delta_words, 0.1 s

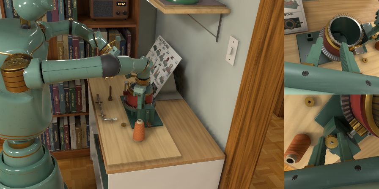R 37 753 1278, 0 100 0, 36 0 93, 24. L -51 642 1470, 75 65 -13, -17 0 -98, 35. Base. Camera 882, 3 48 88, 100 -6 0

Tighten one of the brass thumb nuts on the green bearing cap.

R down 1 near 1 cw 20 close 24 L right 0 B500500500
